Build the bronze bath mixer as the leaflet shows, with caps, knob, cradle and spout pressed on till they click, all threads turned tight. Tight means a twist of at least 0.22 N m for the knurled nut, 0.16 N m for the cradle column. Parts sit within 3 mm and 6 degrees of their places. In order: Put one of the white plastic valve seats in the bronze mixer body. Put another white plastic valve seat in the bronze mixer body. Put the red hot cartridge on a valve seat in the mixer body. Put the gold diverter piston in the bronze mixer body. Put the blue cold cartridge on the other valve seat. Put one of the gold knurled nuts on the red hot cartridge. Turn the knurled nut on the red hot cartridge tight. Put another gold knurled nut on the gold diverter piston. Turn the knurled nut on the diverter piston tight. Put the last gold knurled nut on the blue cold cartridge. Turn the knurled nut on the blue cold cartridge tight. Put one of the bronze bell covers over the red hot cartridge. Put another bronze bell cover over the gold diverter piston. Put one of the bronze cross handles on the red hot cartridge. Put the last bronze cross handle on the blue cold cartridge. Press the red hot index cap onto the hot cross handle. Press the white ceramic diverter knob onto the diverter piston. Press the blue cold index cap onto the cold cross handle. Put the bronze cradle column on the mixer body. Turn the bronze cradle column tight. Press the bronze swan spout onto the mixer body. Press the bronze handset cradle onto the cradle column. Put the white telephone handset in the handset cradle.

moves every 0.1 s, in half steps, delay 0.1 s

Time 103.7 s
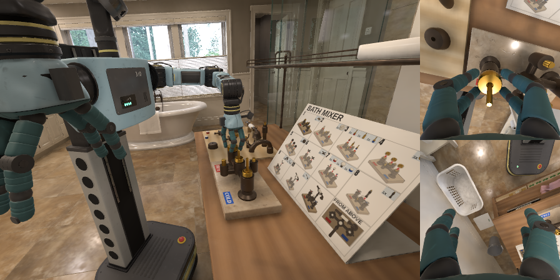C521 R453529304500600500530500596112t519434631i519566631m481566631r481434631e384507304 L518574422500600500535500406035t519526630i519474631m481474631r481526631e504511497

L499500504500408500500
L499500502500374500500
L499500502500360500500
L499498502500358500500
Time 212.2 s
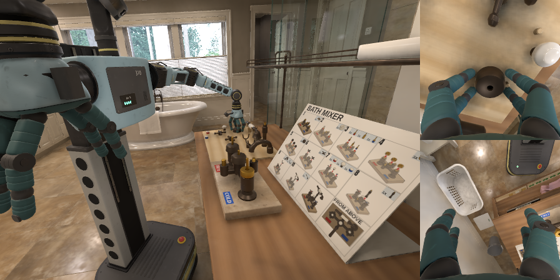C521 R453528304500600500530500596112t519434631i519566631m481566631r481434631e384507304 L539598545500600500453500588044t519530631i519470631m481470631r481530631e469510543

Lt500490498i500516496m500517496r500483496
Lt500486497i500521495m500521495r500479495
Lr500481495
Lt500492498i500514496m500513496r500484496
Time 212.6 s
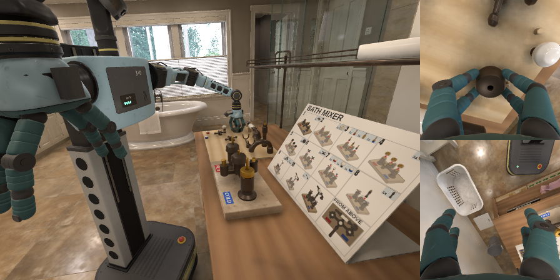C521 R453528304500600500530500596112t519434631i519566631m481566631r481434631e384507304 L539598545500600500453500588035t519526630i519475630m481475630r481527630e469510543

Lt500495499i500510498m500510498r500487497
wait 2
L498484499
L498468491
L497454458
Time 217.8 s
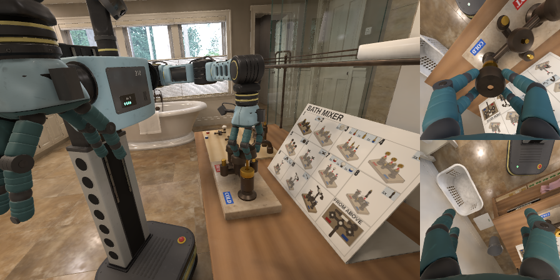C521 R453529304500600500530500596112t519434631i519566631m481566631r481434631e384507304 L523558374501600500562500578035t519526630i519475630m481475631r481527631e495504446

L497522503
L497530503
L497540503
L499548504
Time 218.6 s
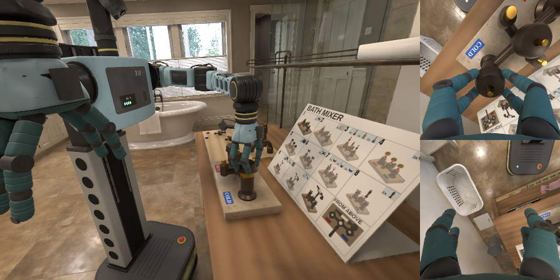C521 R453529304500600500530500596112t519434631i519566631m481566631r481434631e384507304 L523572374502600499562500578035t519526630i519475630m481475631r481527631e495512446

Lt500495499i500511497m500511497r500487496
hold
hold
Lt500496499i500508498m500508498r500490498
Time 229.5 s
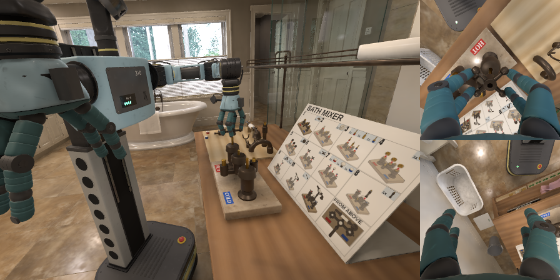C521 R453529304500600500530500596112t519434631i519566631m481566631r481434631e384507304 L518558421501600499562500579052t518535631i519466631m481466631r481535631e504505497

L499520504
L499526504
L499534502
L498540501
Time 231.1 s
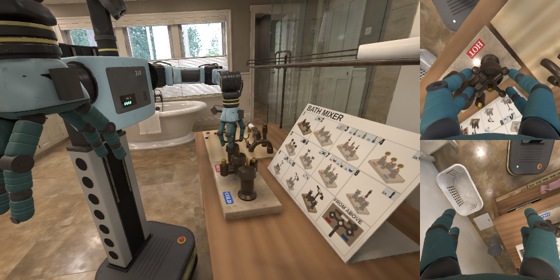C521 R453529304500600500530500596112t519434631i519566631m481566631r481434631e384507304 L518568422501600500562500579062t518540631i519461631m481461631r481539631e504509497

Lm500496500
L499496502i500499500
L499482502
L498468508
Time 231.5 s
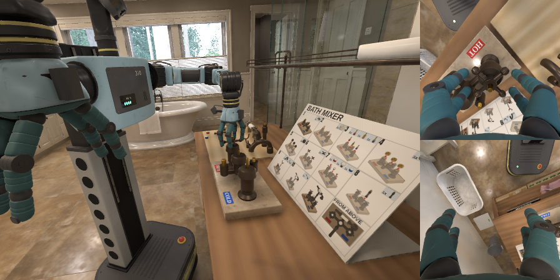C521 R453529304500600500530500596112t519434631i519566631m481566631r481434631e384507304 L518567422501600500562500579070t518543631i519457631m481457631r481543631e504509497

L490460530
L482462559499496502500e486478558
L472472598499482502500
L468484626499468502500
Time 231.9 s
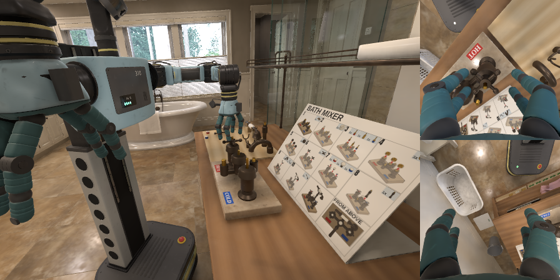C521 R453529304500600500530500596112t519434631i519566631m481566631r481434631e384507304 L516561430501600499559501580070t518543631i519457631m481457631r481543631e502506506

L469502645500450500500
L476516653501440502500
L486532654501428502500
L493544651501422502500
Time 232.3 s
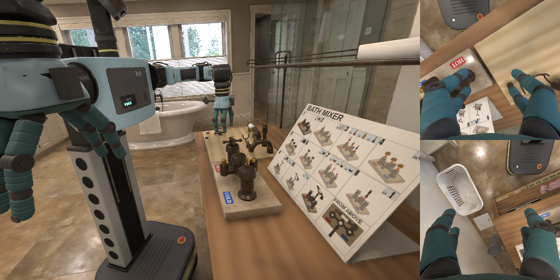C521 R453529304500600500530500596112t519434631i519566631m481566631r481434631e384507304 L511563455501600498530501595070t518543631i519457631m481457631r481543631e488507529

L497554648501416502500
L497556648501414502500
L496554648502414501500
L493550649502414501500
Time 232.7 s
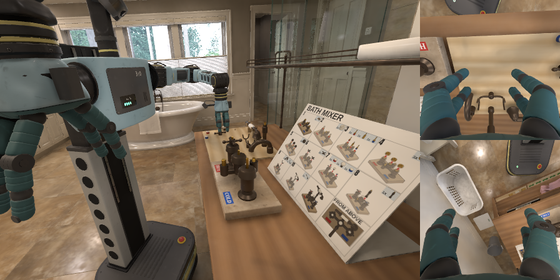C521 R453529304500600500530500596112t519434631i519566631m481566631r481434631e384507304 L511572480500600498480502598070t518543631i519457631m481457631r481543631e469507544

L493546649504418501500
L493544651502420501500
L493542651502428501500
L493540649502434501500e425486517
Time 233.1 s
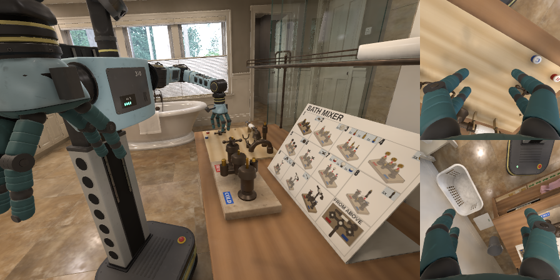C521 R453529304500600500530500596112t519434631i519566631m481566631r481434631e385507304 L510580506500600499437501577070t518543631i519457631m481457631r481543631e451504550

L497538644502448501500e444496510
L499536634502460501500
L501530606502478499500
L501522573502490499500
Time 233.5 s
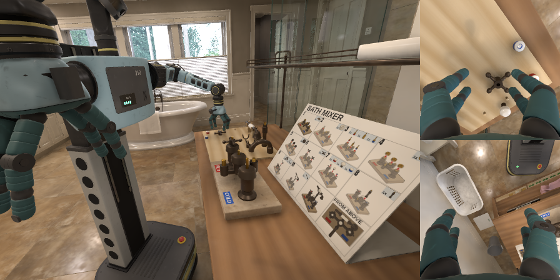C521 R453529304500600500529500596112t519434631i519566631m481566631r481434631e384507304 L510587530500600499418500558070t518543631i519457631m481457631r481543631e442503551

L500512537
hold
hold
L500498500
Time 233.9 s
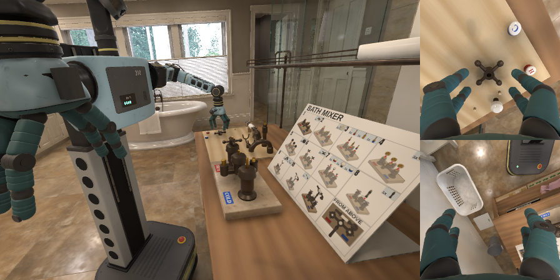C521 R453529304500600500530500596112t519434631i519566631m481566631r481434631e384507304 L510588534500600500418500557070t518543631i519457631m481457631r481543631e442503552

hold
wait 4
L499498498
hold
L499498498
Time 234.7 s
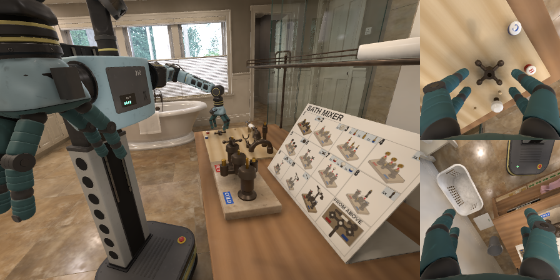C521 R453529304500600500530500596112t519434631i519566631m481566631r481434631e384507304 L510588534500600500418500557070t518543631i519457631m481457631r481543631e442503552

hold
L498500499
L498500499
hold
L498504499
L498512499
L498524499
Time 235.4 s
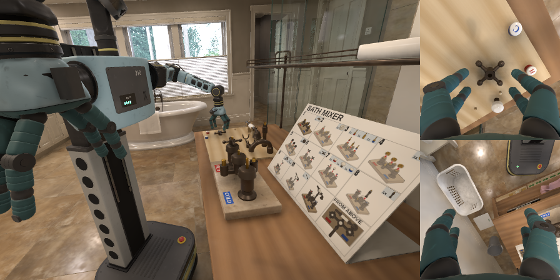C521 R453529304500600500530500596112t519434631i519566631m481566631r481434631e384507304 L510589534500600500418500557070t518543631i519457631m481457631r481543631e443503551

L498536499
L496540499
L498536499
L498524501
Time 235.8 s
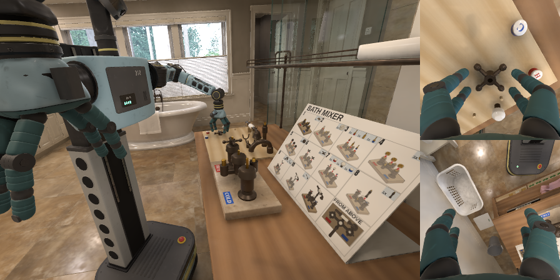C521 R453529304500600500530500596112t519434631i519566631m481566631r481434631e384507304 L510595534500600500418500557070t518543631i519457631m481457631r481543631e445504551

L498512501
hold
hold
Lt500488500i500512500m500512500r500488500
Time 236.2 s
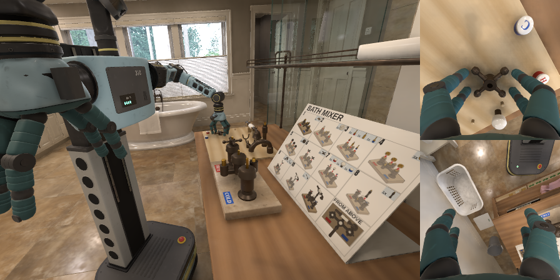C521 R453529304500600500530500596112t519434631i519566631m481566631r481434631e384507304 L510597534500600500418500557070t518543631i519457631m481457631r481543631e446504551

Lt500496500i500505500m500505500r500495500
Lt500496500i500504500
Lt500495500i500505500m500505500r500495500
Lt500495500
Lt500495500
Lt500499500i500503500m500503500r500498500
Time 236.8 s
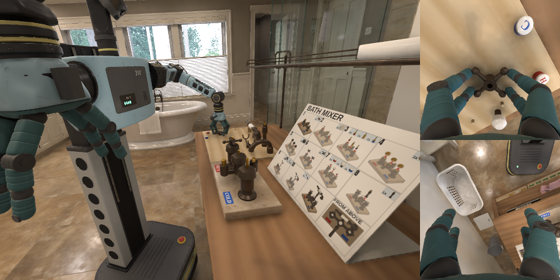C521 R453529304500600500530500596112t519434631i519566631m481566631r481434631e384507304 L510597534500600500418500557054t518535631i519464631m481465631r481535631e446504551

Lt500495499i500508499m500508499r500492499
Lt500492499i500514498m500513498r500487498
Lt500491499m500514498r500486498
Lr500487498
hold
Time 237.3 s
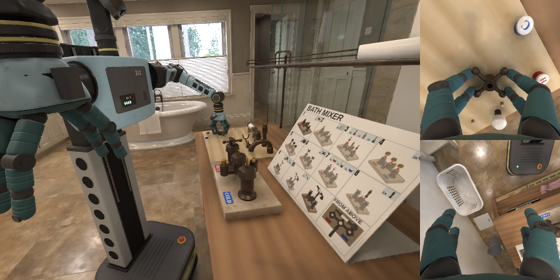C521 R453529304500600500530500596112t519434631i519566631m481566631r481434631e384507304 L510597534500600500418500557052t518534631i519465631m481466631r481534631e446504551

L498498499
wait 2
L499484498
L499468489
L502454455500502500500
L506450415500504500500
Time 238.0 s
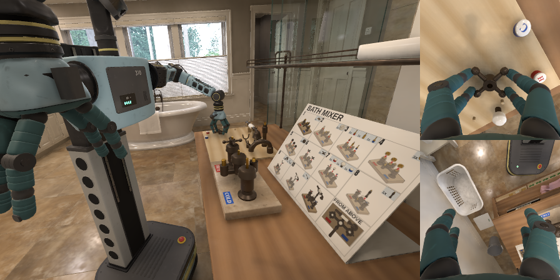C521 R453528304500600500530500596112t519434631i519566631m481566631r481434631e384507304 L510593532500600500418500557052t518534631i519465631m481466631r481534631e445503551

L510448376500514500500
L513450360500524500500
L513450352500536500500
L511450352498542499500
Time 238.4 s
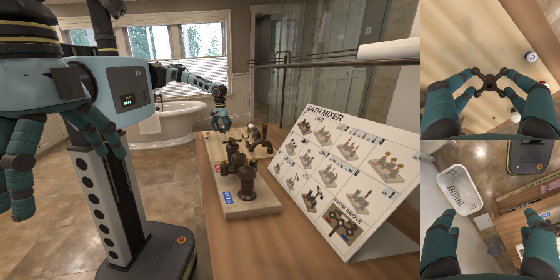C521 R453529304500600500530500596112t519434631i519566631m481566631r481434631e384507304 L513584509500600501425500567052t518534631i519465631m481466631r481534631e453505550

L511448352498548499500
L511446352498552501500
L511446352498556501500
L511446352498558499500e611504434
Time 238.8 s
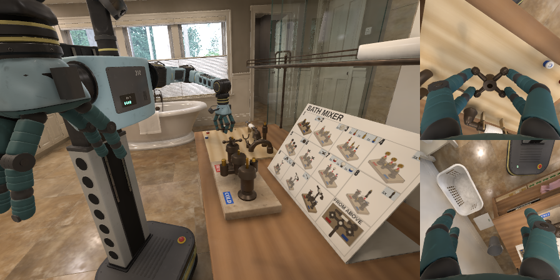C521 R453528304500600500530500596112t519434631i519566631m481566631r481434631e384507304 L515575483500600500449499586052t518534631i519465631m481466631r481534631e470508543

L511446352498560499500e610496422
L511444352498562499500e607490409
L510446354500562500500e602486397
L510446354498562499500
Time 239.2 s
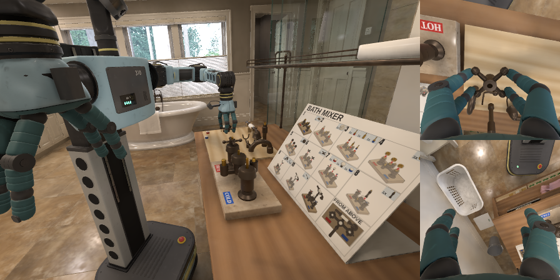C521 R453529304500600500530500596112t519434631i519566631m481566631r481434631e384507304 L517566457500600500483500599052t518534631i519465631m481466631r481534631e489506528

L509450351498562499500
L509454349498562499500
L508462347498560499500
L508470347498556499500
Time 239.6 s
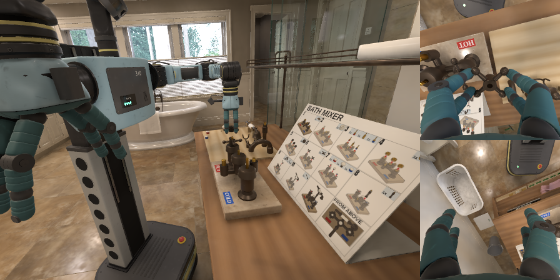C521 R453529304500600500530500596112t519434631i519566631m481566631r481434631e384507304 L519558431500600501520499598052t518534631i519465631m481466631r481534631e502504505

L508478347496554499500e529492354
L508486345496550499500e514488346
L510496345497546497500
L510502345499540498500
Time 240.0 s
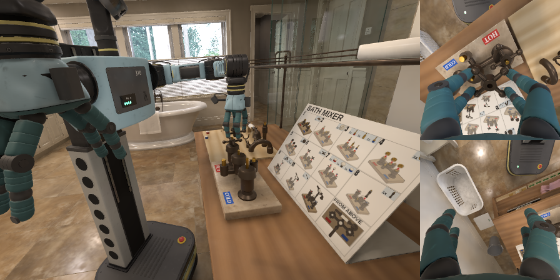C521 R453529304500600500530500596112t519434631i519566631m481566631r481434631e384507304 L521555404499600501549500587052t518534631i519465631m481466631r481534631e505502479

L511506352497530497500
L510510362497520497500
L508510392497510497500
L505508427
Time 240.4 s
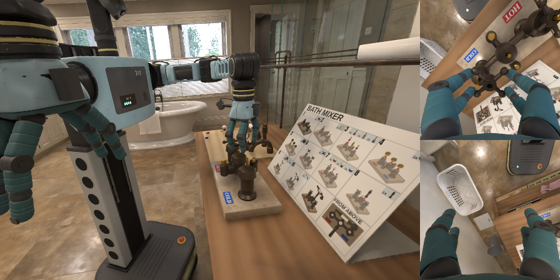C521 R453529304500600500530500596112t519434631i519566631m481566631r481434631e384507304 L522557379499600501562500579052t518534631i519465631m481466631r481534631e498503452

L504504464
hold
hold
hold
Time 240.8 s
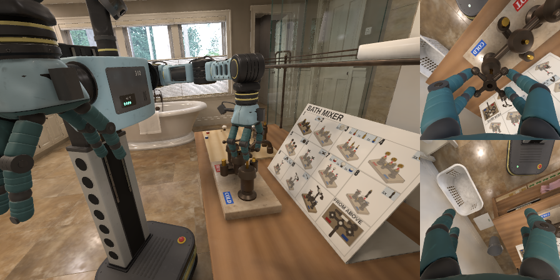C521 R453529304500600500530500596112t519434631i519566631m481566631r481434631e384507304 L523557374500600500562500578052t518534631i519465631m481466631r481534631e495504446

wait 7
L499498504
hold
hold
L498504506
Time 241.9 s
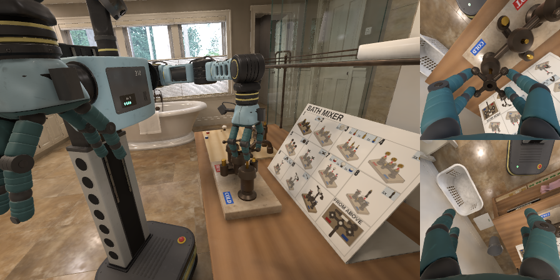C521 R453529304500600500530500596112t519434631i519566631m481566631r481434631e384507304 L523557374500600500562500579052t518534631i519465631m481466631r481534631e495504446

L500510506500502500500
L500516506
L499520504
L498526501
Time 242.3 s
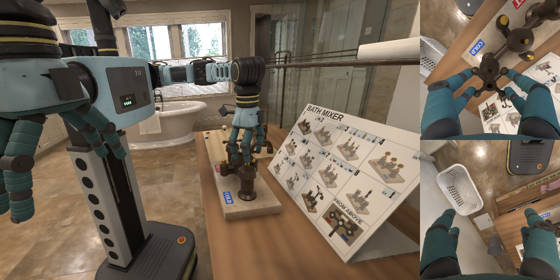C521 R453529304500600500530500596112t519434631i519566631m481566631r481434631e384507304 L524560375500600500563500578052t518534631i519465631m481466631r481534631e495505446

L498532501
L497538503
L497538503
L499526504
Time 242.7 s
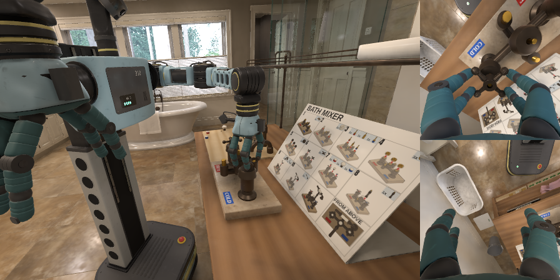C521 R453529304500600500530500596112t519434631i519566631m481566631r481434631e384507304 L523566375500600500563500578052t518534631i519465631m481466631r481534631e495508446

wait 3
Lt500494499i500510498m500510498r500491498
Lt500498500i500503500m500503500r500497500
Lt500501500i500499500m500499500r500501500
Lt500503500i500497500m500497500r500503500
Lt500505500i500495500m500495500r500505500
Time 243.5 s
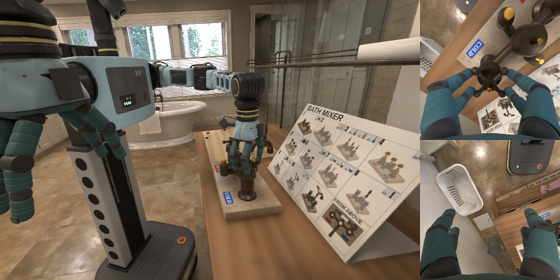C521 R453529304500600500530500596112t519434631i519566631m481566631r481434631e384507304 L523568375500600500563500578057t518536631i519463631m481463631r481536631e495509446

Lt500509500i500491500m500491500r500509500
Lt500507500i500494500m500493500r500507500
Lm500496500
Lt501501500r500501500
L497484503
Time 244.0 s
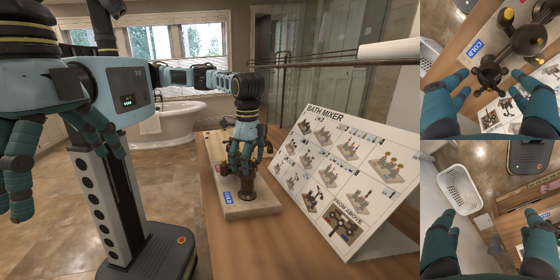C521 R453529304500600500530500596112t519434631i519566631m481566631r481434631e384507304 L524568375500600500563500578070t518543631i519457631m481457631r481543631e495509446

L497468505e502478501
L494454521
L490452545
L484458585500496500500
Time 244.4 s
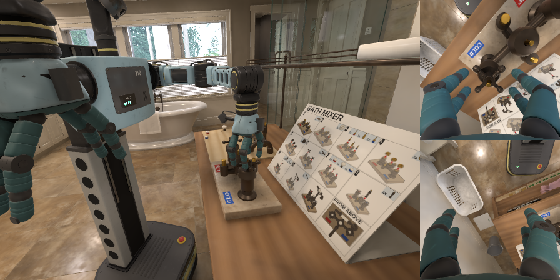C521 R453529304500600500529500596112t519434631i519566631m481566631r481434631e384507304 L523562377501600500563500578070t519543631i519457631m481457631r481543631e497505450

L476468620500490500500
L471480646500480500500t500496500i500506500m500505500r500494500
L467486655502474501500t500495500i500505500m500504500r500496500e527492652
L467490655502468501500m500504500r500496500e512494648
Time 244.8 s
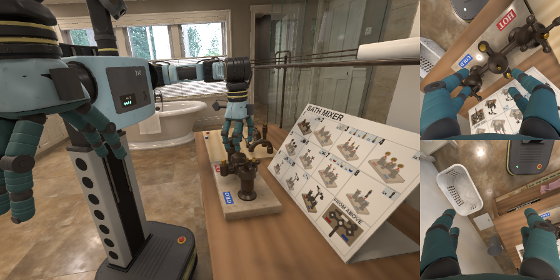C521 R453529304500600500530500596112t519434631i519566631m481566631r481434631e384507304 L519557399502600499555500583064t519541631i519460631m481459631r481540631e505504475

L469494655504464501500t500497500i500504500m500504500r500496500e497490644
L471498654504458501500t500494499i500510499m500510499r500490499
L473506656504456501500t500495500i500505500m500505500r500495500
L473514654504452501500t500499500i500501500m500501500r500499500
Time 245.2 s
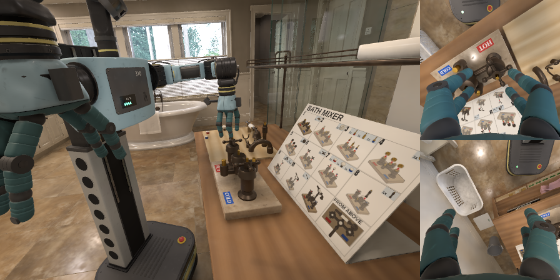C521 R453529304500600501530500596112t519434631i519566631m481566631r481434631e384507304 L514557425503600500535499594052t519535631i519467631m481466631r481533631e503503501

L475524655502452499500t500495500i500506499m500506499r500494499
L476534653502450499500t500496500i500502500m500503500r500498500
L478540651502448499500i500505499m500506499r500494499
L479542650502446499500t500497500i500502500m500503500r500498500
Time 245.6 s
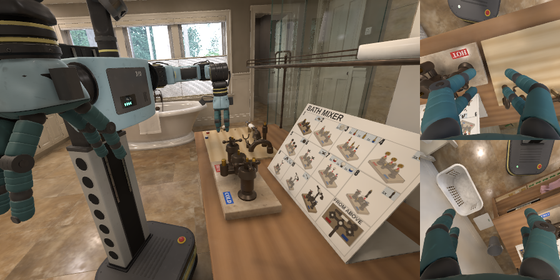C521 R453529304500600500530500596112t519434631i519566631m481566631r481434631e384507304 L510562451504600501506498600045t519531631i519470631m481469631r481530631e491506525

L477544649505446497500t500497500i500504500m500504500r500495500
L477546649503446497500t500496500r500497500
L477546649503448497500i500504500m500504500r500496500
L477544649503448497500t500496500m500504500r500497500
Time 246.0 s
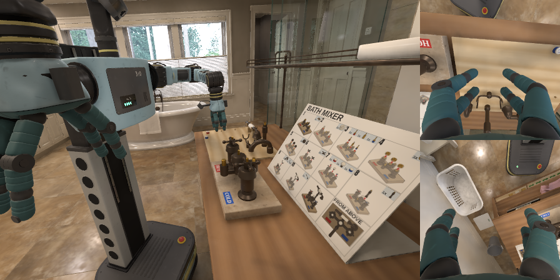C521 R453529304500600500530500596112t519434631i519566631m481566631r481434631e384507304 L506570476505600503474498597038t519527631i519473631m481473631r481527631e470507543

L475542649503450497500t500498500i500503500r500496500
L473542648503452497500t500494498i500508498m500509498r500491498
L473540648501454496500t500499500i500502500m500502500r500498500e367482526
L474538650502458494500t500495499i500506499m500506499r500494499e374484514
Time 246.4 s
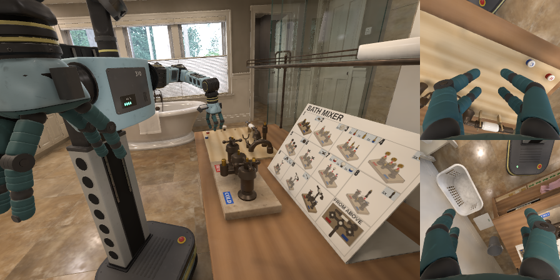C521 R453529304500600500530500596112t519434631i519566631m481566631r481434631e385507304 L502577502505600505448498585028t519523630i519478630m481479630r481520630e446504551

L472536650502460494500t500500501i500500501m500500501r500500501e390486502
L472536650501464496500t500500501i500498501m500497501r500503501e402488496
L471534647501468496500
L472532642502476499500
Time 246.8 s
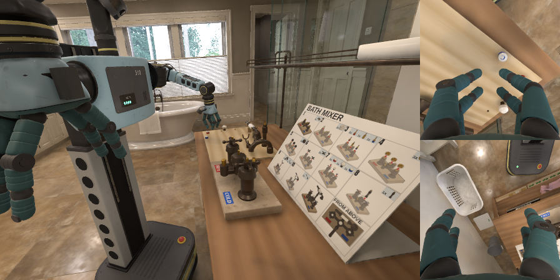C521 R453529304500600500529500596112t519434631i519566631m481566631r481434631e384507304 L498584528507600506430500571029t519523631i519478631m481478631r481522631e428502551

L473528632502484499500
L478522604e469498494
L485514573
L492506539
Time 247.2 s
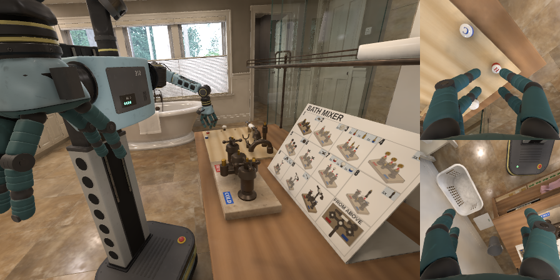C521 R453528304500600500530500596112t519434631i519566631m481566631r481434631e384507304 L494588547507600507425500566030t519523631i519477631m481477631r481523631e421501550

hold
hold
hold
hold
hold
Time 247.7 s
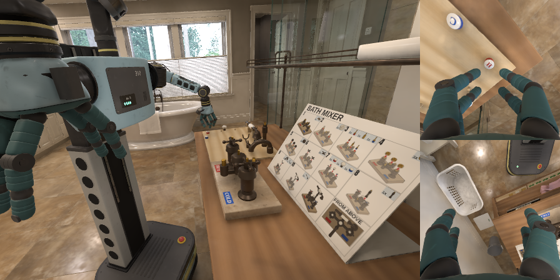C521 R453528304500600500530500596112t519434631i519566631m481566631r481434631e384507304 L493588549507599508425500566030t519523631i519477631m481477631r481523631e421501550

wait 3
L501500498
hold
L501500498
hold
hold
L498508499
